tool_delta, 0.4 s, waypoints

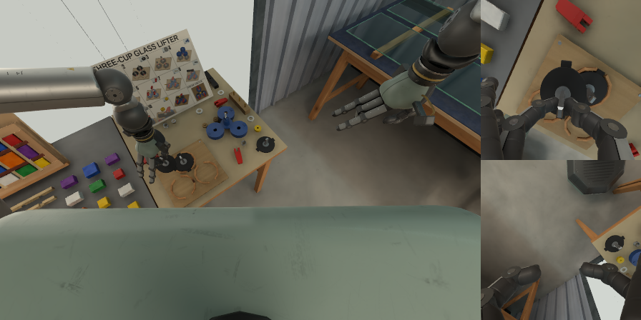R 356 397 298, 0 100 0, -100 0 -1, 45, tips 0 -32 129, 23 101 131, 0 31 130, -23 101 131. L -288 602 285, -4 100 -7, 46 8 88, 2, tips 0 11 144, 23 -84 143, 0 -8 146, -23 -84 143. Base. Camera 728, 0 91 42, 100 0 0

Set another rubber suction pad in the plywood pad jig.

R500499500500500500499t500500500i500503497m500500500r500503497 L425470542500504549498t500492496i500503501m500512494r500495496 B500500500
